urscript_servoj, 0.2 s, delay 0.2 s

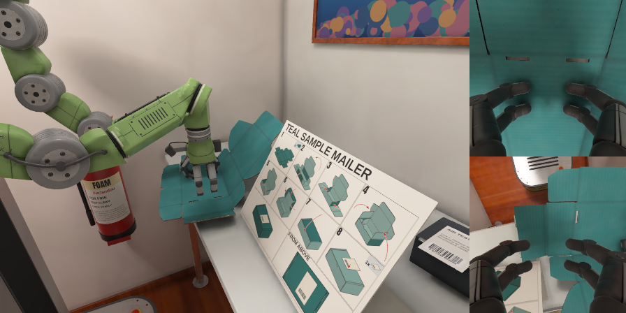R joints -17 -19 68 58 53 -134 -14, 461 -66 101, 1 6 -100, 14 99 6, 49, tips 18 -32 131, 18 33 132, -18 33 132, -18 -32 132. L joints -2 1 27 71 43 -123 -144, 499 181 2, 0 0 -100, 99 -14 0, 50, tips 19 33 132, 18 -33 131, -18 -33 131, -18 32 131. Torso joints 734. Base. Camera 338 -719 490, 28 86 -42, 94 -34 -7
servoj([-0.3010, -0.3282, 1.1801, 1.0136, 0.9166, -2.3349, -0.2483]) # right
rq_move(155) # right
set_thumb([0.018, -0.032, 0.131]) # right
set_index([0.018, 0.033, 0.132]) # right
set_middle([-0.018, 0.033, 0.132]) # right
set_ring([-0.018, -0.032, 0.132]) # right
servoj([-0.0365, 0.0150, 0.4679, 1.2463, 0.7443, -2.1437, -2.5063]) # left
rq_move(154) # left
set_thumb([0.019, 0.033, 0.132]) # left
set_index([0.018, -0.033, 0.131]) # left
set_middle([-0.018, -0.033, 0.131]) # left
set_ring([-0.018, 0.032, 0.131]) # left
set_torso([0.734])
set_base([0.000, 0.000, 0.0000])

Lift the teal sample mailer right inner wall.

servoj([-0.2854, -0.3325, 1.1838, 1.0195, 0.9395, -2.3264, -0.2625]) # right
rq_move(154) # right
set_index([0.018, 0.033, 0.131]) # right
servoj([-0.0389, 0.0133, 0.4400, 1.2435, 0.7137, -2.0929, -2.5337]) # left
rq_move(146) # left
set_thumb([0.019, 0.034, 0.132]) # left
set_index([0.018, -0.035, 0.134]) # left
set_middle([-0.018, -0.035, 0.135]) # left
set_ring([-0.018, 0.038, 0.134]) # left
set_torso([0.733])
set_base([0.000, 0.000, -0.0002])
